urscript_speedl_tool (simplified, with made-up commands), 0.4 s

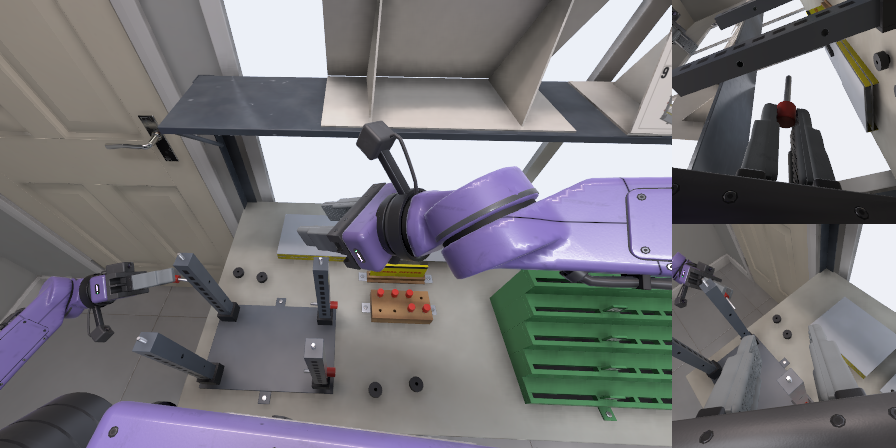R -20 283 226, -66 58 48, 58 0 81, 43. L -345 502 260, 98 -4 22, -8 86 50, 15. Base. Head 6 52. Camera 648, 0 78 62, 100 0 0

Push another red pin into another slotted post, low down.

right: speedl(in_tool([0.000, 0.000, 0.000, 0.00, 0.00, 0.00]), a=5)
right: rq_move(140)
left: speedl(in_tool([0.079, 0.054, 0.012, 0.17, -0.15, -0.05]), a=5)
left: rq_move(254)
set_base([0.000, 0.000, 0.000])
set_head([0.00, 0.00])
